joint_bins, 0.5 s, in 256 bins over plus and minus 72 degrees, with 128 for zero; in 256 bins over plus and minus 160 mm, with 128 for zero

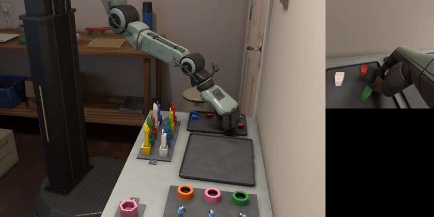R joints 17 23 53 3 -37 19, 716 -150 23, 13 21 -97, 85 -53 0, 7, tips 20 37 149, 21 76 150, 8 52 89, -13 48 79. Torso joints 784. Base. Camera 864 -1290 617, -30 85 -42, 94 34 1

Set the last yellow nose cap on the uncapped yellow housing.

128 126 135 125 123 130 0 129 136 126 130 121 126 128 128 125 128 128 125 128 128 128 128
